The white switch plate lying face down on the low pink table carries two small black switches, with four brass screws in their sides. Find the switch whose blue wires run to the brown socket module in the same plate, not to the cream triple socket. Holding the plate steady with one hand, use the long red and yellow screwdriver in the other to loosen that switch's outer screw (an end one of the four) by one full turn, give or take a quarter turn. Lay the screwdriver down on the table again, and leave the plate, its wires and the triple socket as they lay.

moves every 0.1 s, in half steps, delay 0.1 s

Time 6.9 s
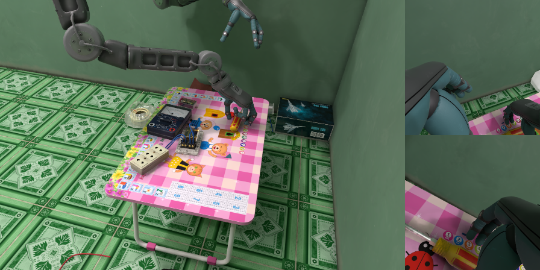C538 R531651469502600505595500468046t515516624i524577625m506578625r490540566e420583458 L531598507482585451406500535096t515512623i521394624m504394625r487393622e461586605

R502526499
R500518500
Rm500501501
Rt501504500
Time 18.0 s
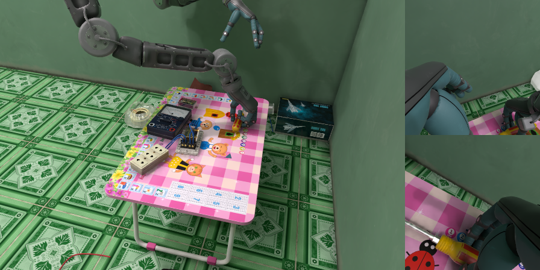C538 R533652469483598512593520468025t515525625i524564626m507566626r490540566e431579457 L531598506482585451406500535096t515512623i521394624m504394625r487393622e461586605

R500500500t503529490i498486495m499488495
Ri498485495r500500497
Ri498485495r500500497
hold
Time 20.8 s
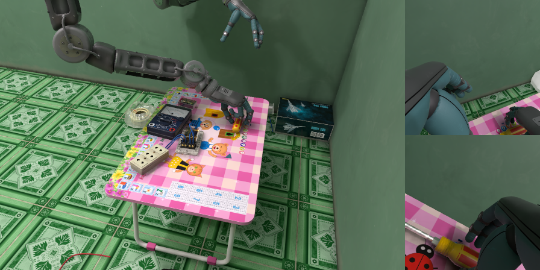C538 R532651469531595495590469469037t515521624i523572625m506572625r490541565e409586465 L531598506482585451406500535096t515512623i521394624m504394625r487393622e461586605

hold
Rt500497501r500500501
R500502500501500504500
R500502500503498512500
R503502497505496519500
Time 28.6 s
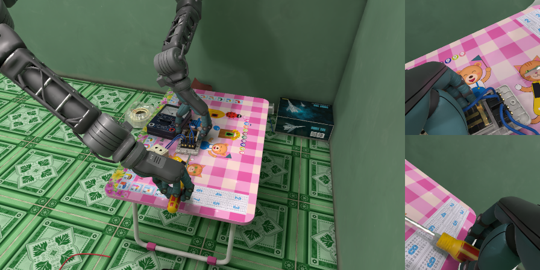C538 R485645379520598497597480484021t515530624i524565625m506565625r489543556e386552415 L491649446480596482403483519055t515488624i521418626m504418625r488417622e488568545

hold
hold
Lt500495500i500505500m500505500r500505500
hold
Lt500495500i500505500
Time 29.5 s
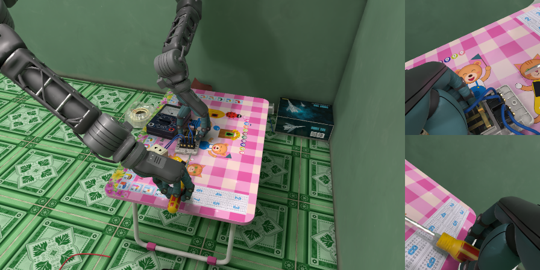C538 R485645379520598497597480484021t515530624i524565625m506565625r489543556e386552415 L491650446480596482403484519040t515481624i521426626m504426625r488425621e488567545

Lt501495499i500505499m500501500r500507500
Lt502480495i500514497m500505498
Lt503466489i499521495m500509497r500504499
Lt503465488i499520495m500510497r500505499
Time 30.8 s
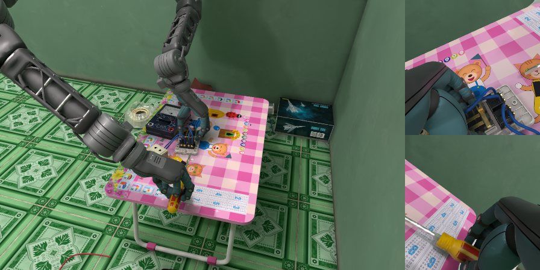C538 R485645379520598497597480484021t515530624i524565625m506565625r489543556e386552415 L491650446480596482403484519035t515479624i521429625m504429625r487430622e488567545

L498510501
hold
L499508502
hold
Lt502463486i499520494m501509497r501505499
R499500502t504534486
R500504508500498500500t504533486i497482494
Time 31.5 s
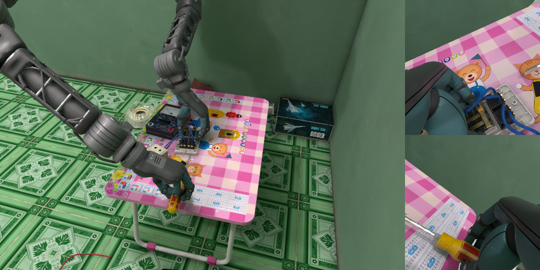C538 R485645379520598497597480484021t515530624i524565625m506565625r489543556e386552415 L491650446480596482403484519035t515479624i521429625m504429625r487430621e488567545

R500508516
R501510527500498500500t504532487i498483494m499484492
R502512531500496500500
R503510526
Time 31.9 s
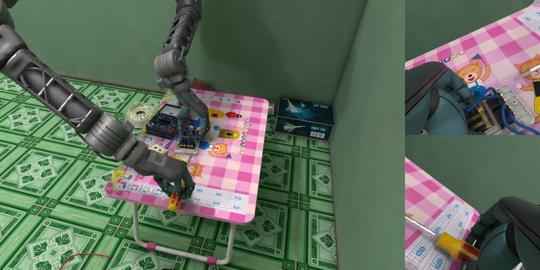C538 R486647382520598497597480485021t515529624i523565625m506565625r489543556e385553415 L491650446480596482403484519035t515479624i521429625m504429625r488430621e488567545

R504508522
hold
Rt503531487m500485493
R500498500
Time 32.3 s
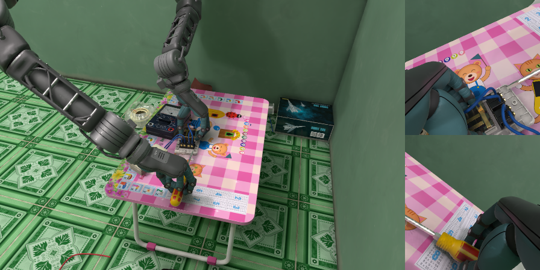C538 R486649387520598497597480487021t516529624i523565625m506564624r489543556e386553415 L491650446480596482403484519035t515479624i521429625m504429625r488430621e488567545

hold
hold
R504500507504498505500
R505500511505496511500
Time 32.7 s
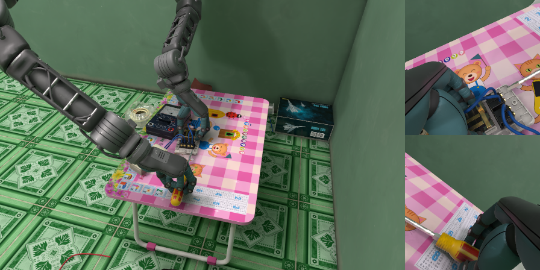C538 R486649387520598497597480487021t516529624i523565625m507564624r489543556e386553415 L491650446480596482403484519035t515479624i521429625m504429625r488430621e488567545

R505498509503496512500
R501500510503498510500e516478483
Re509486489
hold
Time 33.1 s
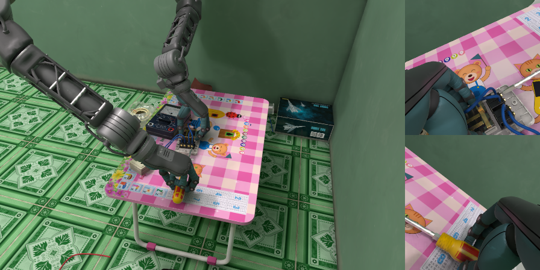C538 R487649390512599501599488488021t516529624i523565625m507564624r489543556e390548411 L491650446480596482403484519035t515479624i521429625m504429625r488430621e488567545

hold
hold
hold
R501500502
R501500504501500502500 Lt501463486m500508498
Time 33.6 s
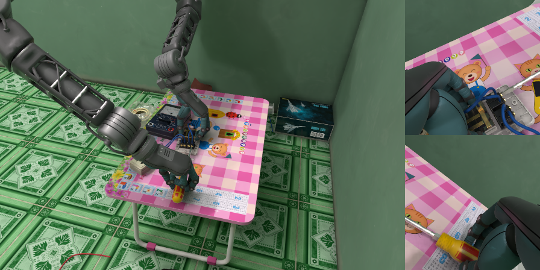C538 R487649389512599501599488488021t516529624i523565625m507564624r489543556e390548411 L491650446480596482403484519035t515479624i521429625m504429625r488430621e488567545

R501500504
R501498504501500502500
R499500504
hold
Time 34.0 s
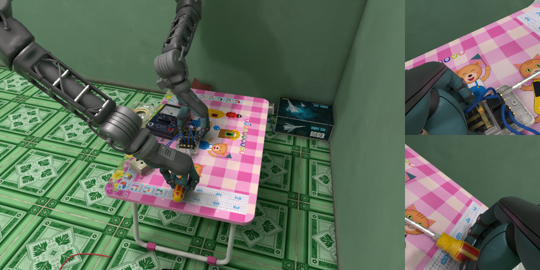C538 R487649390511599501599489488021t515529624i523564625m507564624r489543556e390548411 L491650446480596482403484519035t515479624i521429625m504429625r488430621e488567545

hold
R499500502501498496500
R499500502499498490500
R497502505498500486500
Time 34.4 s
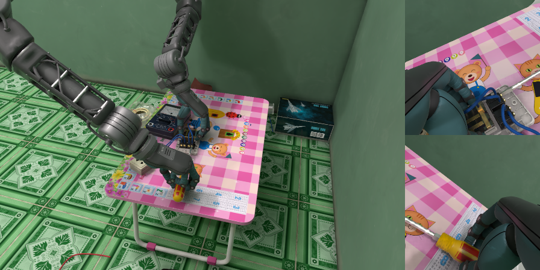C538 R487649390514599501598486489021t515529624i523565625m507564624r489543556e389549412 L491650446480596482403484519035t515479624i521429625m504429625r488430621e488567545

R497502503498500486500m499486494
R497502505498498486500
R497500503498498486500
R495500504498500486500
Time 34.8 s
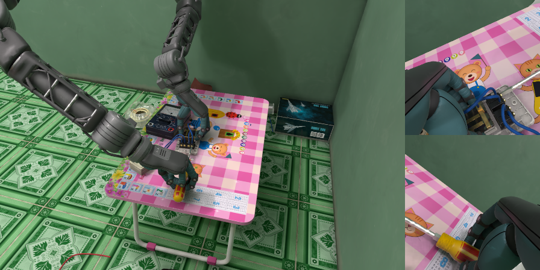C538 R487649390523597500597477490021t515529624i523565625m506565625r489543556e385555417 L491650446480596482403484519035t515479624i521429625m504429625r488430621e488567545

R495502504498500484500
R497502503498498484500
R496502501498498486500
R496500501497500490500
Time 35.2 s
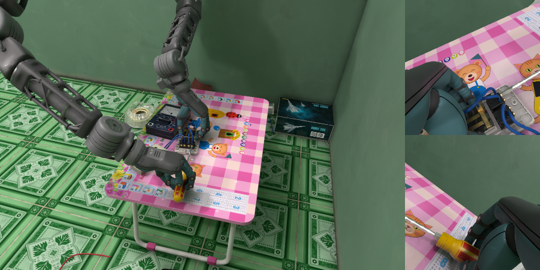C538 R487649390533594499594467490021t515530624i523566625m506566625r489543556e381563425 L491650446480596482403484519035t515479624i521429625m504429625r488430621e488567545

Rt503529488m499484492
hold
hold
hold
hold
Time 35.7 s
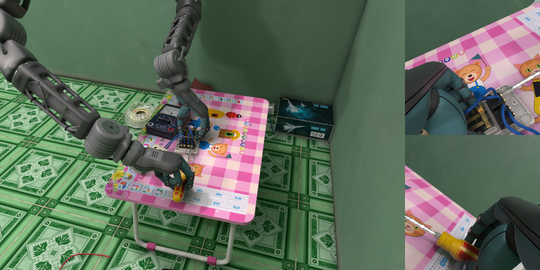C538 R487649390535594498593465491021t516530624i523566626m506566625r489543556e381566428 L491650446480596482403484519035t515479624i521429625m504429625r488430621e488567545

R501498502
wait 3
R499500502500498492500
R499500502499498488500
R497502503499500488500
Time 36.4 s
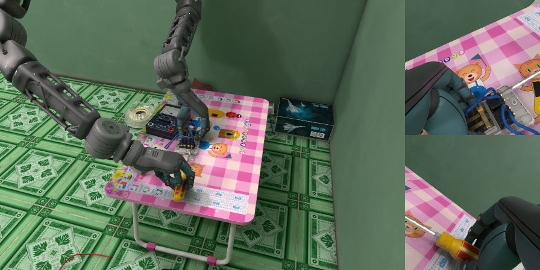C538 R487648390537593498593463491021t516530624i523566626m506566625r489543556e381567430 L491650446480596482403484519035t515479624i521429625m504429625r488430621e488567545

R497502503499500488500
R497502503499500488500
R497500503499500488500
hold
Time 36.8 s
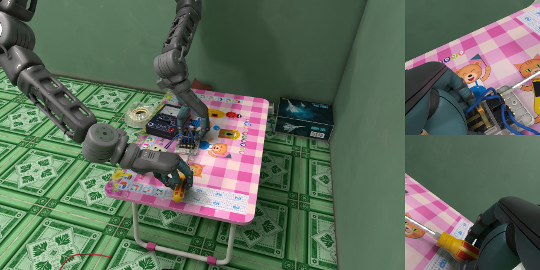C538 R487649390544590497589456491021t515530624i523566626m506566625r489543556e381571436 L491650446480596482403484519035t515479624i521429625m504429625r488430621e488567545

hold
R501500502499498496500
Rt502529489i498481493m499483492
hold
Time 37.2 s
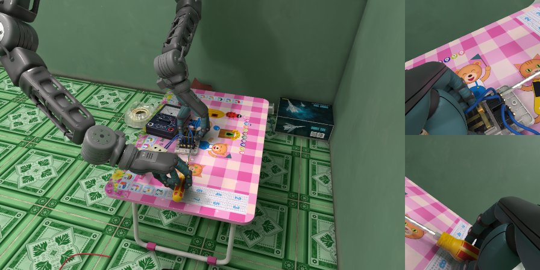C538 R487649390547588497588453492021t515530624i523566626m506566625r489543556e381573438 L491650446480596482403484519035t515479624i521429625m504429625r488430621e488567545

hold
R499500502499500490500
R497502503497500482500
R493504504497500476500e518524534
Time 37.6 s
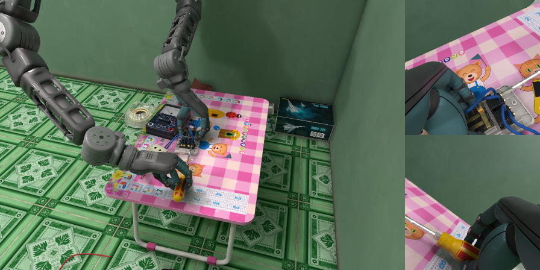C538 R487648390549587496587451492021t515530624i524566626m506566625r489543556e382574439 L491650446480596482403484519035t515479624i521429625m504429625r488430621e488567545

R493502504497498476500e523520529
R495502504495498476500
R497504505496498478500
R499502504498498484500
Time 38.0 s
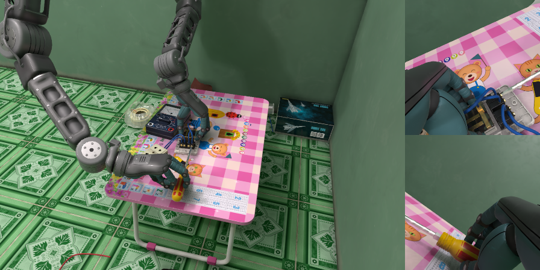C538 R486649391564577495577436494021t515530624i524566626m506566625r489543556e388579447 L491650446480596482403484519035t515479624i521429625m504429625r488430621e488567545

hold
hold
hold
R501502502504500507500
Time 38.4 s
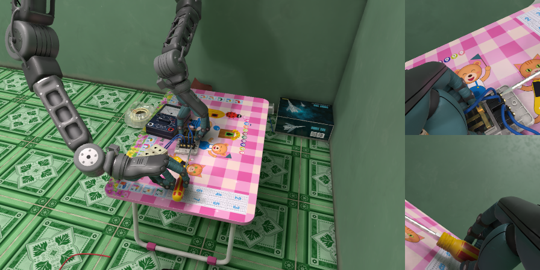C538 R486649391567574494574432495021t515530624i524566626m506566625r489543556e389580448 L491650446480596482403484519035t515479624i521429625m504429625r488430621e488567545

R501504502506500513500
R501502502504500515500
R502502501505500517500
R502502501505500517500
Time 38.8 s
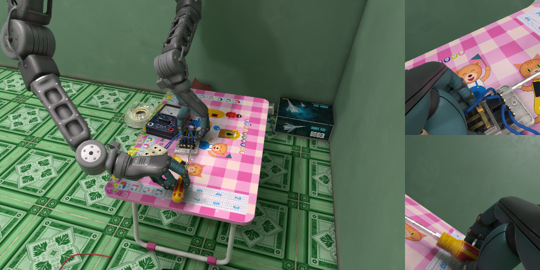C538 R486649391560580496580440493021t515529624i524565625m506565625r489543556e386578445 L491650446480596482403484519035t515479624i521429625m504429625r488430621e488567545

R502502499504500515500
R500502500503500510500 L499508502
hold
hold
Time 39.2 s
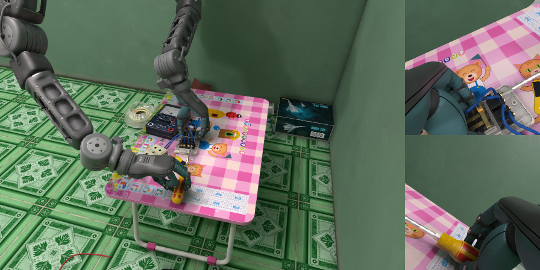C538 R487650391553585498585447491021t515528624i524564625m506564624r489543556e385576442 L491650446480596482403484519035t515479624i521429625m504429625r488430621e488567545

hold
Rt503531488i497484494m500486493
R498500501
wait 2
R498500501502500501500
R498500501503500503500
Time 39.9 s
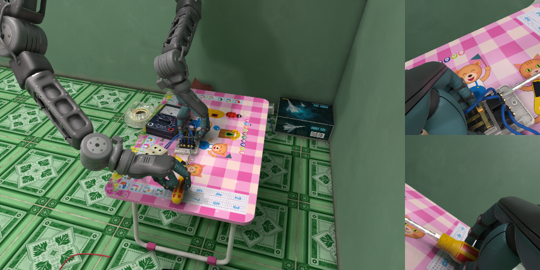C538 R487650391552585499585448491021t515528624i523564625m506564624r489543556e384576441 L491650446480596482403484519035t515479624i521429625m504429625r488430621e488567544

R500500500503500503500
R500500500504500501500
R500500500502500501500
R499500502
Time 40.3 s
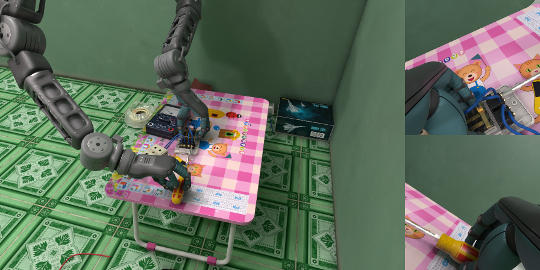C538 R486650391551586501586449489021t515528624i523564625m506564624r489543556e384575440 L491650446480596482403484519035t515479624i521429625m504429625r488430621e488567544

R499500502501500502500
hold
hold
R501500502501500502500t503528490i499486495m500488495
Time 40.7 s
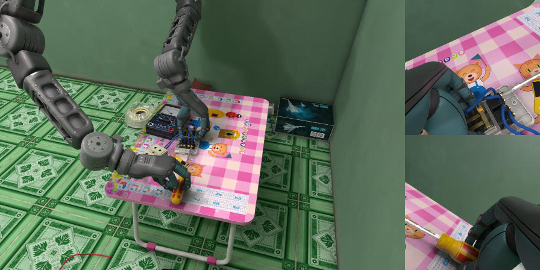C538 R486650391550587501586450489021t515528624i523564625m506564624r489543556e384575440 L491650446480596482403484519035t515479624i521429625m504429625r488430621e488567544

R501500502501500504500t502521494i499489497m500492497
Rt502515496i499492498m500494498
Rt501512497i499494498m500496499
Rt501510498i500496499m500497500
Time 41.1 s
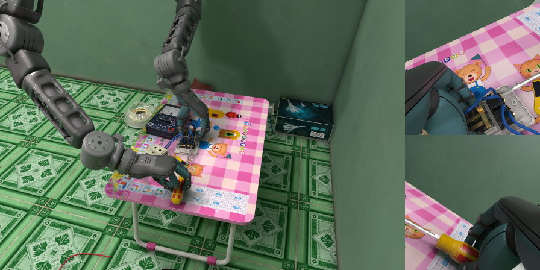C538 R486650391549587501587452489022t515527625i523564625m507564624r489543556e384574439 L491650446480596482403484519035t515479624i521429625m504429625r488430621e488567545

Rt501509498i500497499m500498500
R501500502501498502500t501507499i500498500m500499500
R501500502503498510500i500498500r501499502 Lt501463486r500506498
R502500501503500518500t501506499i500498500r501499503
R504500501504500522500m500499499r500499503e494462450
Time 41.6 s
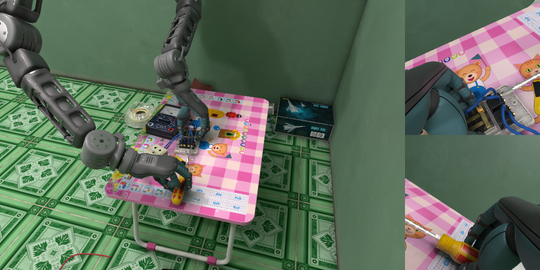C538 R486650391545589503589456489023t514527625i523565626m507565625r490543557e384573437 L491650446480596482403484519035t515479624i521429625m504429625r488430621e488567544

R505502503506500521500i500498499r500499503
R504502501506500521500t502505499
R502502501503500520500r500499502
R500500500502500514500i500499500m500499500
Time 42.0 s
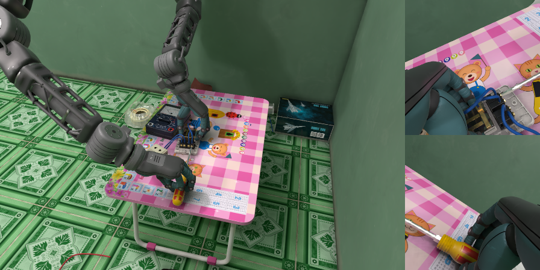C538 R487651391529596506595472488023t515527625i523565625m507565625r490541561e384563425 L491650446480596482403484519035t514479624i521429625m504429625r487430621e488567545

Ri500498500
Rt500504499r500500501
hold
Rt500503500i500499500
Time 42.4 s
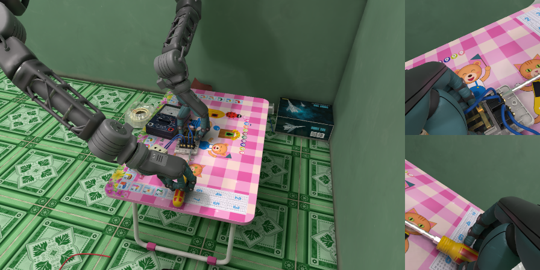C538 R487651391526596506596475488022t516528625i524565625m507566625r490541562e385562423 L491650446480596482403484519035t514479624i521429625m504429625r487430621e488567544

Rt500501500m500499500
Rt500499500i500501500m500501500r500500499
Rt500497500i500503500m500503500
Rt500495500i500506500m500506500
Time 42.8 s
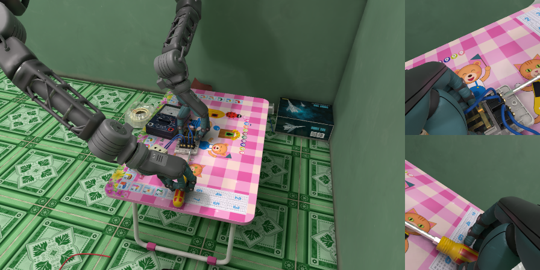C538 R487651391526596506596475488024t515527625i524566626m507566625r490541561e385562423 L491650446480596482403484519035t514479624i521429625m504429625r487430621e488567544

Rt500494500r500499502
Rr500499504
Rt500498499
Rr500500503
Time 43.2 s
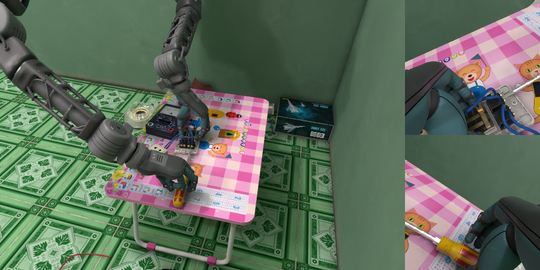C538 R487651391526596506596475488035t515521625i524571626m507572625r490540565e385562423 L491650446480596482403484519035t514479624i521429625m504429625r487430621e488567544

hold
hold
R501502502502500506500
R502502501501500510500m499500500
R504502499500500516500
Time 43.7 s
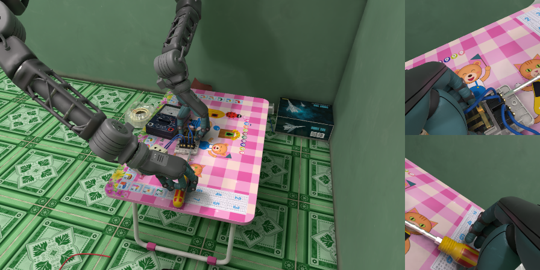C538 R487651391524597506597477487035t515521624i524571626m507572625r490540566e385561422 L491650446480596482403484519035t515479624i521429625m504429625r487430621e488567544

R502504499500502521500e529454455
R501504498500502523500
R499504496500502523500
R499506498501502518500
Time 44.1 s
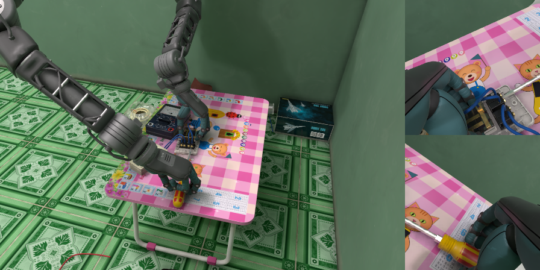C538 R487652390509599506599492487035t515521624i524571626m506572625r490540566e391553414 L491650446480596482403484519035t514479624i521429625m504429625r487430621e488567544

R500504500501500512500
R499504502500500508500
hold
R500500500
